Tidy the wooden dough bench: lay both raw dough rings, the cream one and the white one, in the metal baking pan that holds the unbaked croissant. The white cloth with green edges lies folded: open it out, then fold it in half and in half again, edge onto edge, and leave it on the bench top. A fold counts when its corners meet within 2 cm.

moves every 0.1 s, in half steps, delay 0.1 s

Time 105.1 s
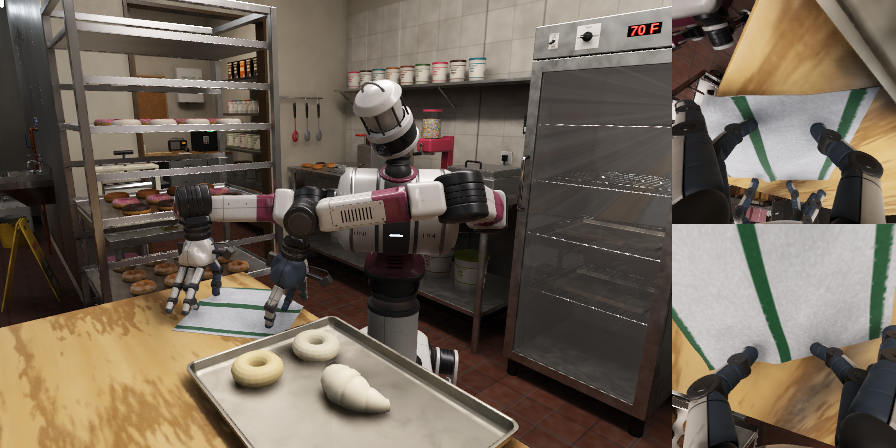C515 R421607494504600500465502406061t500460645i523602629m500538647r477601631e397570567 L466609474474596512467503406060t500540644i523404635m500461647r477398629e560542463

L489504494505502506500
L485504492504502507500
L485504489504504507500
L486504491505504506500
L489504494505502506500t500503501
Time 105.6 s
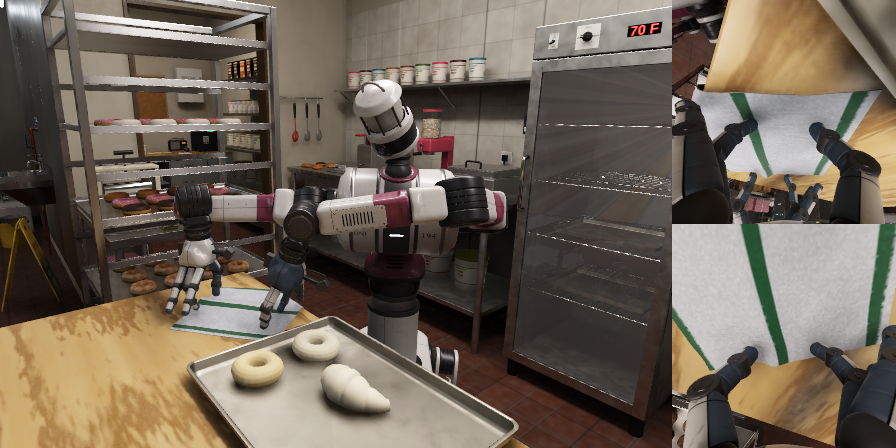C515 R421607494504600500465502406061t500460645i523602629m500538647r477601631e397570567 L463609472468594515464503407060t500539645i523404635m500461647r477398629e561546461

L493504495
hold
hold
Lt500504500
hold
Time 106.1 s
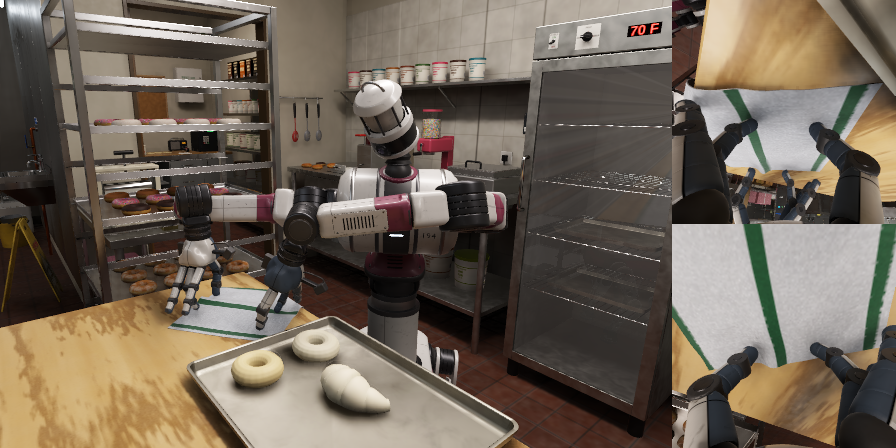C515 R421607494504600500465502406061t500460645i523602629m500538647r477601631e397570567 L462609472466593517464504407060t500539645i523404635m500461647r477398629e561546461

hold
hold
hold
hold
Lt500504501
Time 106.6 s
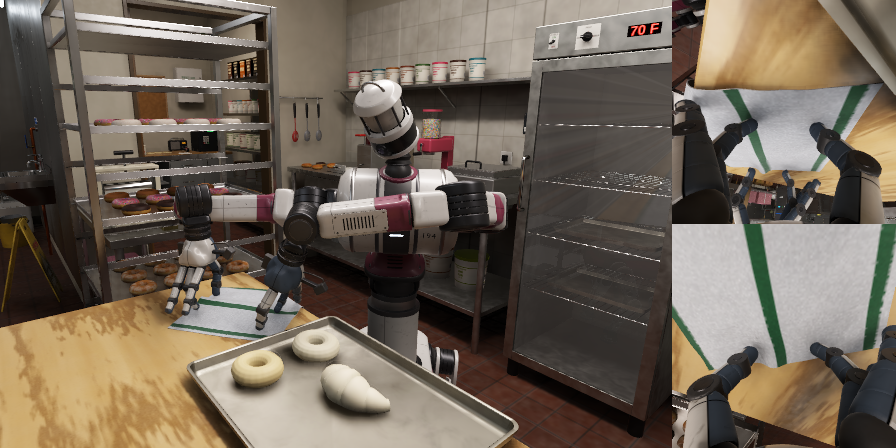C515 R421607494504600500465502406061t500460645i523602629m500538647r477601631e397570567 L462609472466593517464504407061t500540645i523404635m500461647r477398629e561546461

hold
hold
Lt500504500
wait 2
L500498500t500501500i500493494m500501500
L501496502t500496500i500494495m500506499r500502502
L504490505500498500500t500492499i500499499m500511498r500506505
L511486509497496497500t500492499i500505504
L519488518495492494500t500498500i500497497m500500501r500498498
L525494526495490491500t500500501i500496497
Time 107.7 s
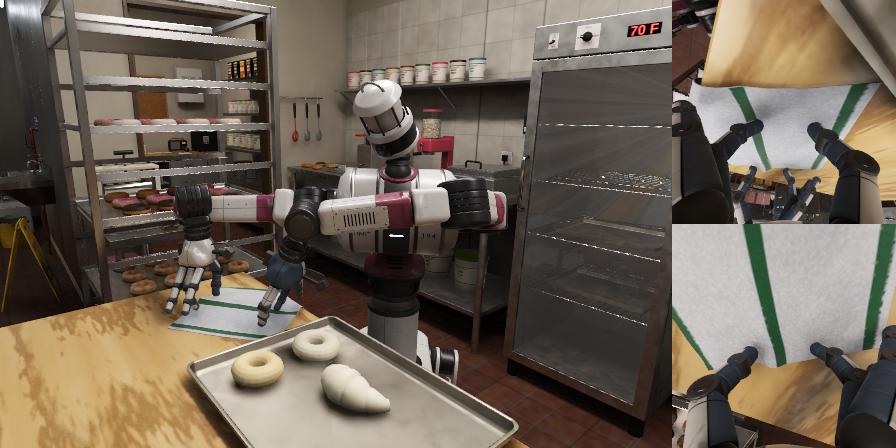C515 R421607493504600500465502406061t500460645i523602629m500538647r477601631e397570567 L464607473467593515466503406046t500535644i523405636m500471645r477403633e562542462

L528496529494488490500
L527500527491486489500i500496496m500498500
L521502521492490491500i500496497
L515502514496494493500
L507500508
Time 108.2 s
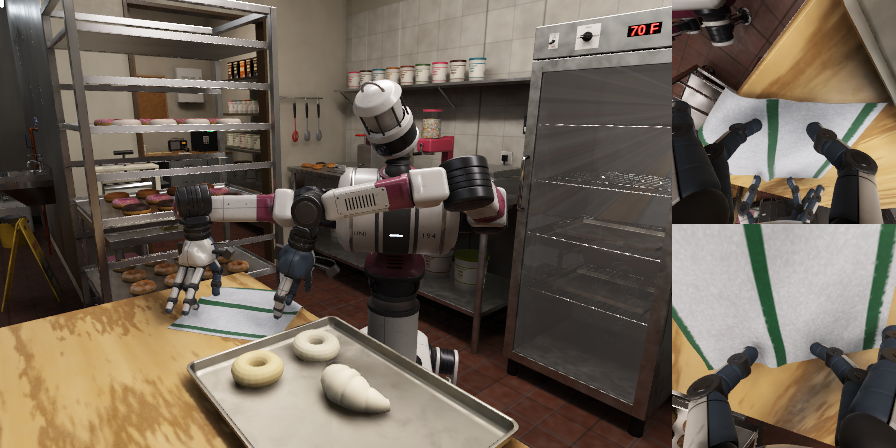C515 R421607494504600500465502406061t500460645i523602629m500538647r477601631e397570567 L470606480474596505476499403051t500536645i523399630m500466646r477398629e563534464

hold
L500500500500500500500
hold
hold
R499504498 L500504500
R497508500 L498510501498500501500
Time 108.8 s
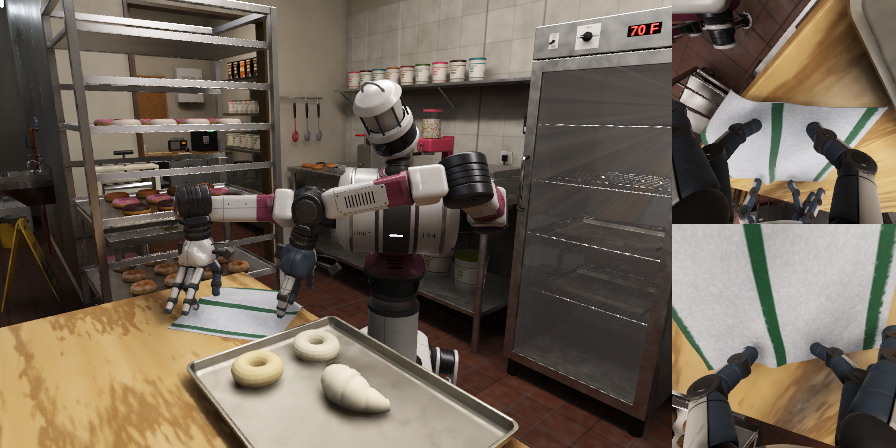C515 R421607493504600500465502406061t500460645i523602629m500538647r477601631e397570567 L471606480475597505477499403052t500536645i523398629m500466646r477398629e562534465

R497512500501500502500 L498516501
R497512500503500500500 L500518500498498501500
R497512500 L500516500
L500510500
L499510498499500498500
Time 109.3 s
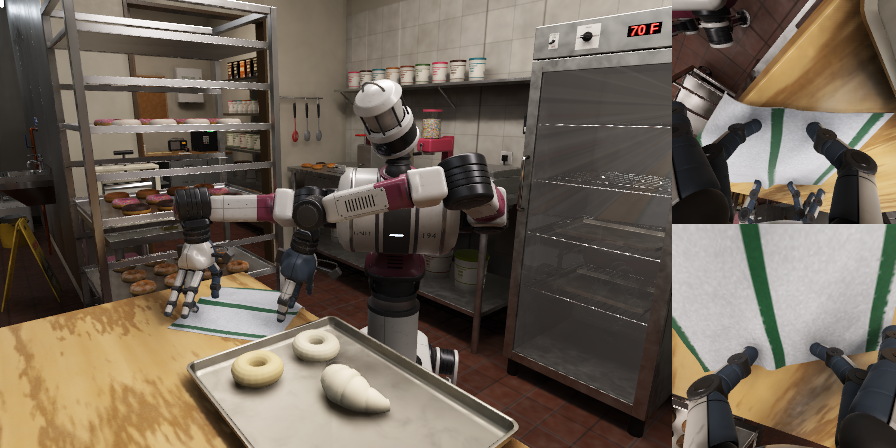C515 R421609493504600501465502406060t500460645i523602629m500538646r477601631e397570567 L471609480474596504478498403051t500536645i523398629m500466646r477398629e562535465

R498508501 Lm500499501
L499508498m500499502
L499506498
R497506500 Lt500500499
hold
Rm500500502 Lm500498502
Rm500500502
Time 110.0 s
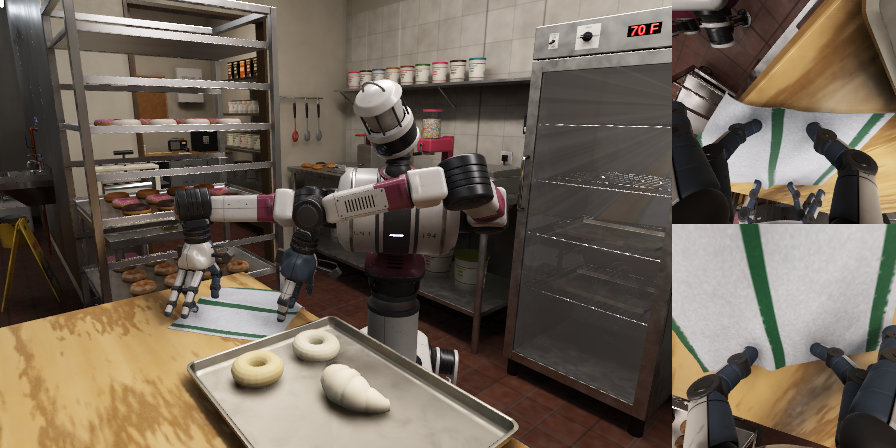C515 R420609493504600500465502406060t500460645i523602629m500538646r477601631e397570567 L471609480474596504478498403051t500535645i523398629m500467646r477398629e562535464

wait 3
Lm500497501
Rm500499501r500502498 Lt500500501m500500501
Rt500504500i500499501m500494500r500501499 Lt500497500i500501501m500506499r500501501
Rt500502500i500501500m500498500r500502498 Lt500493499i500506505m500511498r500505504
R498506501t500503500i500499501m500494500r500502498 L499506498r500506505
Rt500503500i500501500m500497501 Lt500494499i500506505m500509499r500506505
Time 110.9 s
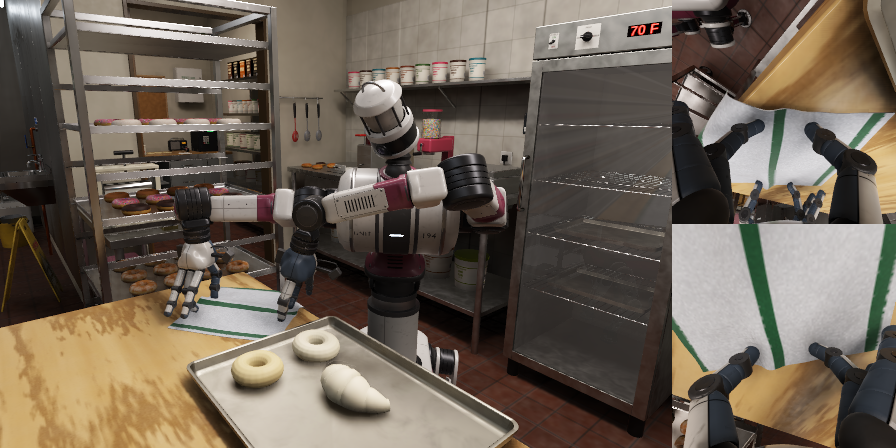C515 R420609493504600500465502406057t500462645i523603629m500536646r477600632e397570567 L471609480474597504478498403040t500531644i523402633m500474645r477401632e562535464

Ri500499501m500495500 L499504498t500495500i500506505m500506500r500506505
R500508500t500507499i500495504m500490499r500499500 L499506498t500497500i500507505m500503500r500507505
R500508500t500507499i500492507m500489499r500496503 Li500505503m500501501r500507504
Rt500507499i500493506m500490499r500494505 Li500500499
Ri500496503m500494500 L499508498t500500501i500499499m500499502r500499500
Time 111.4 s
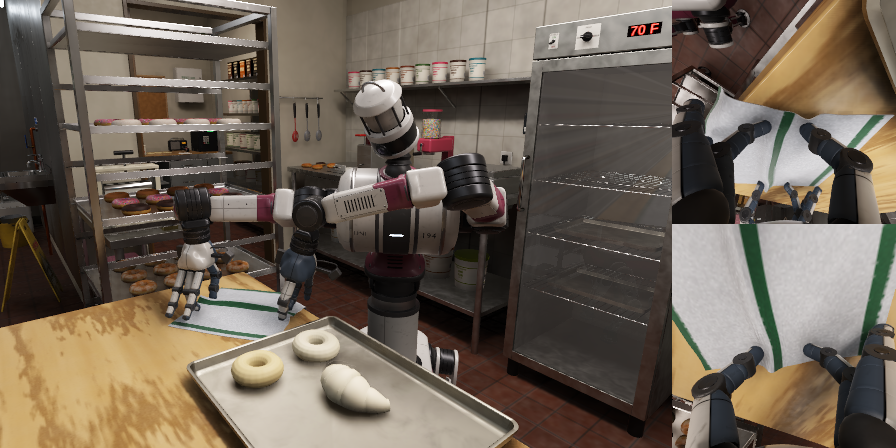C515 R420609493504600501465502406043t500468644i523595636m500529645r477594636e397570567 L471609480474596504478498403032t500528644i523410639m500478644r477410639e562535465

Ri500499501m500497501 Li500497498m500498502r500495497
R500506500i500501499m500499501r500502498 Li500497498r500494496
R500508500i500503497m500500501r500504497 Li500496497r500495496
Ri500504497r500505496 Li500496497r500495497
Ri500504497m500501501r500504497 L500508500i500496497r500496497
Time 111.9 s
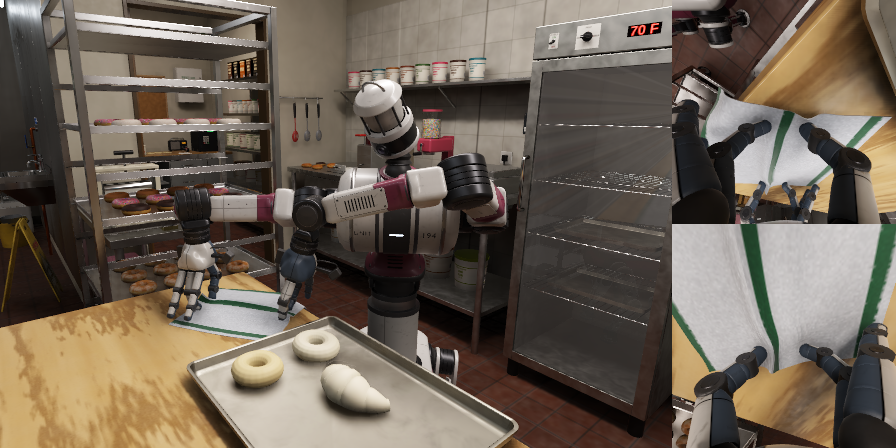C515 R420609493504600501465502406037t500471644i523592638m500526645r477593637e397570567 L471609480474596503478497403031t500527644i523405635m500478645r477405635e562535465

Rt500499500m500502501r500504497 Lt500501500i500496497m500497501r500497498
Rt500497501i500504496m500504502r500504497 Lt500502500i500495496m500495501r500497497
Rt500496501i500504496m500506502r500504497 L499508498t500503501i500495496m500494502r500496496
Rt500496501i500506495m500506502r500504496 Lt500503501m500493502
Rt500496500m500507502r500504496 Lt500504501m500492502
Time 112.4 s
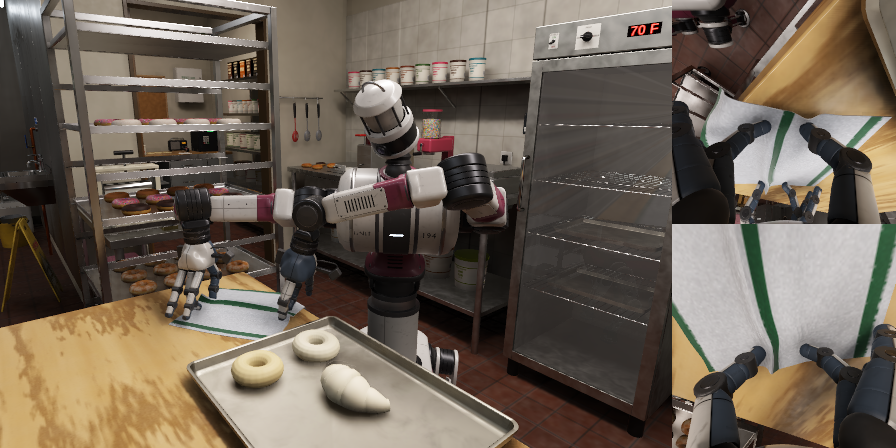C515 R420609493504600501465502406039t500469645i523598633m500526645r477598633e397570567 L471609480474596503478497403032t500528644i523398630m500477645r477401633e562535465

Rt500497500i500503497m500508502 Lm500491503
Rt500497500m500509502r500502498 Lt500504501m500490503r500496496
Rt500499500m500505502r500505495 Lt500502501m500491503
Rt500504500i500501499m500498501r500505496 Lm500491503
Rt500508499i500499500m500492500r500502499 Lm500490503
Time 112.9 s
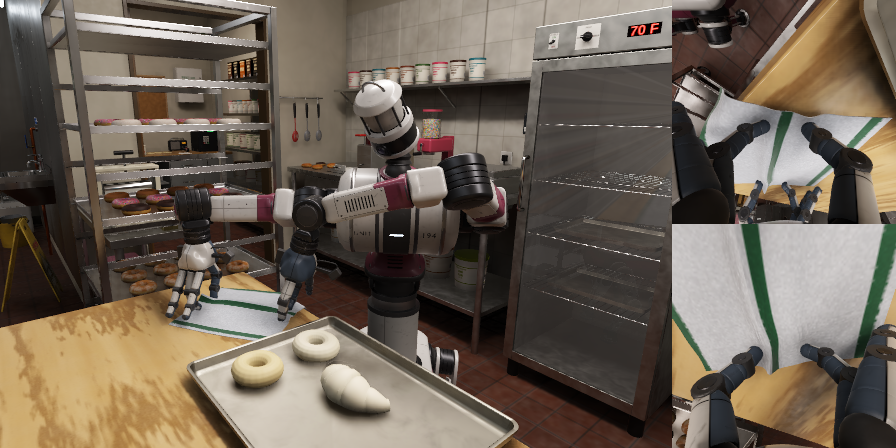C515 R420609494504600501465502406043t500466645i523599633m500527645r477597634e397570567 L471609480474596503478497403036t500530645i523397629m500476645r477402633e562535465

Ri500496503r500497502 Lr500496496
Rt500507499i500495504m500493500r500493505 Lt500499500m500494502
Rt500505499i500496503m500495500r500494505 Lt500496499i500501501m500502500r500496497
Rt500503500i500499500m500498501r500493504 Lt500492498i500505504m500508499r500499500
Ri500502499m500500501r500495503 Li500507506r500504503
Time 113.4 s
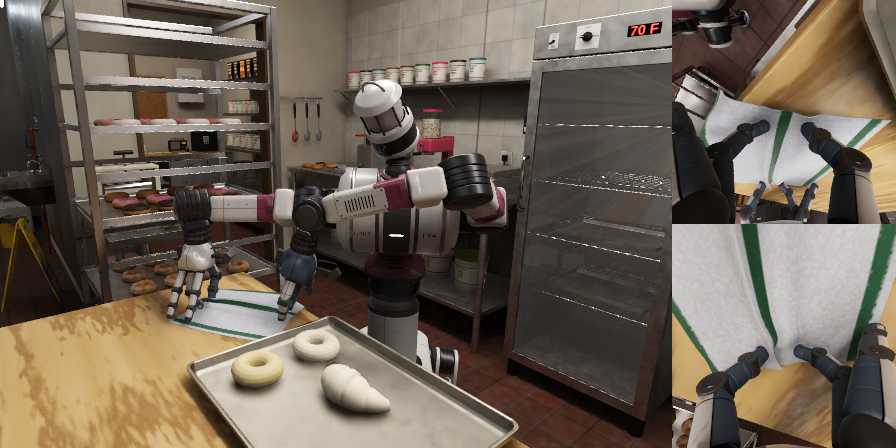C515 R420609493504600501465503406026t500474644i523591639m500518644r477593637e397570567 L471609480474596503478497403034t500528645i523398629m500476645r477401632e562535465

Ri500505497m500502502r500499500 Li500506505m500507499r500507506
Rt500500501i500507495 L500506500i500506505r500506505
Ri500507495m500503502r500505497 Lt500497500i500506505m500501501r500502501
R500508500i500505496r500505496 Lt500499500i500503502m500499501r500499499
Ri500504497r500506496 Lt500499501i500499499m500498502r500496497
